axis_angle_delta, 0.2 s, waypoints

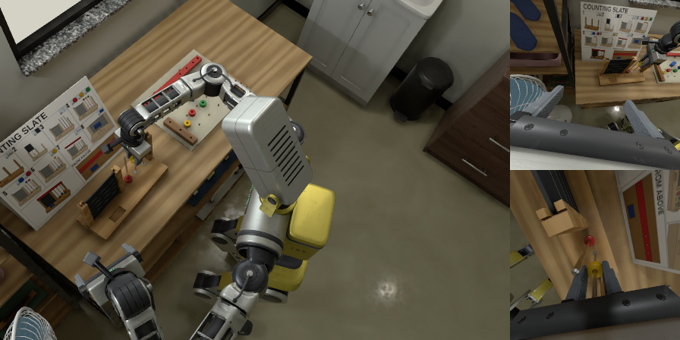R 495 -92 938, 2 4 -100, 91 -43 0, 27. L 396 302 1186, 52 -37 -77, -58 -81 0, 110. Base. Camera 177 506 2232, -5 -47 -88, -95 -25 18

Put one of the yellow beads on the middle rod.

right position: 0.0 0.0 -0.2; rotation: -0.95 0.31 0.00 0.7; gripper: 2.2
left position: 0.0 0.0 0.0
base: 0.0 0.0 0.0
